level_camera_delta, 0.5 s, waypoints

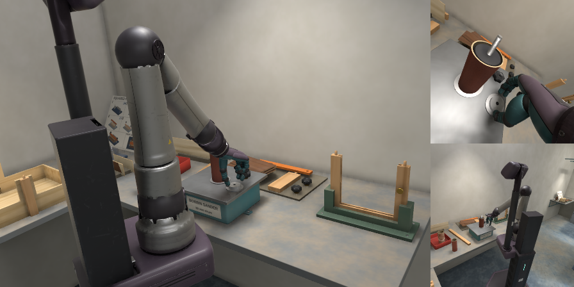R 18 495 1098, 2 100 4, 76 -4 65, 40, tips 15 19 124, 24 75 125, 6 75 125, -10 40 66, -21 39 60. Base. Camera 1427, -3 32 95, 100 9 0

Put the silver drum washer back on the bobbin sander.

R500516500500500500501t500500500i500500500m500500500r500500500l500500499 B500500500
